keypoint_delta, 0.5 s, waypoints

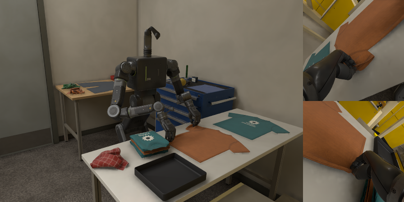R 131 665 1342, 0 100 0, 60 0 -80, 0, tips 14 53 119, 20 56 126, 4 55 125, -12 50 122, -28 53 109. L 324 662 1592, 0 100 1, -59 0 81, 0, tips 15 -47 120, 19 -59 126, 3 -55 124, -12 -52 122, -27 -54 109. Base. Camera 1482, 0 29 96, 100 -2 0

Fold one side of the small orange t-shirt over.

R507486491494499509493501509t505518490i500481492m501492496r500501500l500499500 L515461480495499507495500507t504478488i500520492m501506497r500500500l500500500 B500500500
